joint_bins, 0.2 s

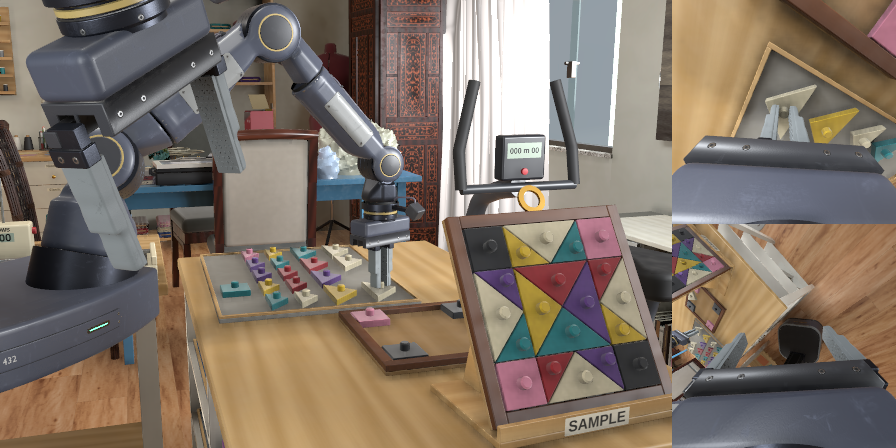R joints 6 43 9 42 -3 96 -3, 603 -236 1125, 0 39 -92, 4 -92 -39, 110. L joints 37 39 -22 84 2 43 -77, 358 586 835, 0 0 -100, -39 -92 0, 14. Torso joints 531. Base. Camera 919 -591 1197, -48 86 -19, 87 49 -1

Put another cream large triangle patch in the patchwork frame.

128 128 128 128 128 128 128 255 127 124 127 129 127 131 129 26 128 128 128 128
